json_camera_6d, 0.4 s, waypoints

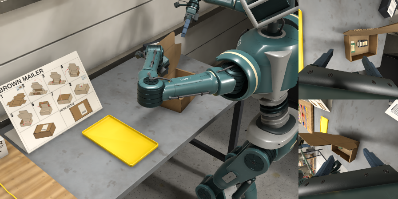R 178 -341 1968, -32 95 0, 3 1 100, 90. L 38 -92 1685, 8 44 89, 70 -66 26, 90. Base. Camera 1120, -1 -81 -59
{"right": {"position": [0.178, -0.341, 1.968], "rotation": [-0.948, -0.318, 0.026, 0.026, 0.006, 1.000], "gripper": 0.090}, "left": {"position": [0.038, -0.092, 1.685], "rotation": [-0.707, -0.605, 0.365, 0.702, -0.662, 0.263], "gripper": 0.090}, "base": [0.000, 0.000, 0.000]}

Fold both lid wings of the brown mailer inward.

{"right": {"position": [0.178, -0.341, 1.968], "rotation": [-0.948, -0.318, 0.026, 0.026, 0.005, 1.000], "gripper": 0.090}, "left": {"position": [-0.007, -0.119, 1.669], "rotation": [-0.627, -0.629, 0.460, 0.710, -0.705, 0.004], "gripper": 0.090}, "base": [0.000, 0.000, 0.000]}
